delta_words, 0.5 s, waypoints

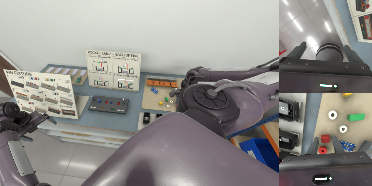R 274 644 392, 0 100 0, -24 0 97, 40. L -516 573 194, 0 100 0, 65 0 76, 110. Base. Head -49 52. Camera 679, 0 79 62, 100 0 0

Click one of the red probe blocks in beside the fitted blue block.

R down 6 tipaway 0 close 40 L right 0 tipaway 0 B500500500
